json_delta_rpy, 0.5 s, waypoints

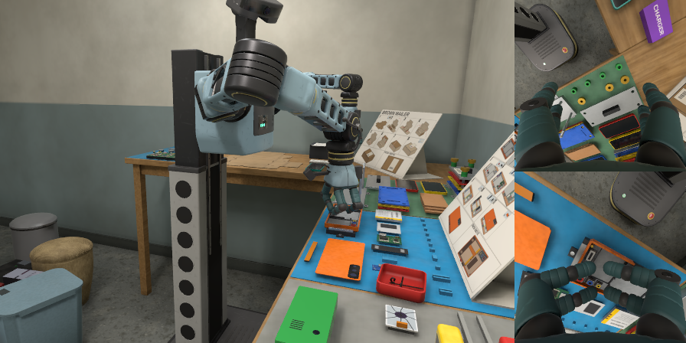R 373 -175 35, 4 4 -100, -51 86 1, 7, tips 19 -12 109, 19 11 108, -19 12 108, -19 -11 108. L 331 369 154, 0 0 -100, 50 87 0, 112, tips 19 66 131, 19 -66 131, -19 -66 131, -19 66 131. Base. Camera 448 -1014 321, -32 92 -21, 94 33 1

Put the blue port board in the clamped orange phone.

{"right": {"position": {"x": 67.9, "y": -113.0, "z": -7.5}, "rotation": {"roll": 2.2, "pitch": -4.6, "yaw": 45.6}, "grip": 0.08, "thumb": {"thumb_x": 0.0, "thumb_y": -0.1, "thumb_z": 0.7}, "index": {"index_x": 0.0, "index_y": 1.6, "index_z": 0.9}, "middle": {"middle_x": 0.0, "middle_y": 0.9, "middle_z": 1.2}, "ring": {"ring_x": 0.0, "ring_y": -1.2, "ring_z": 0.9}}, "left": {"position": {"x": -0.2, "y": -0.5, "z": 0.2}, "index": {"index_x": 0.0, "index_y": -0.1, "index_z": 0.0}, "middle": {"middle_x": 0.0, "middle_y": -0.1, "middle_z": 0.0}, "ring": {"ring_x": 0.0, "ring_y": 0.1, "ring_z": 0.0}}, "base": {"forward": 0.0, "left": -0.1, "turn_left": 0.0}}
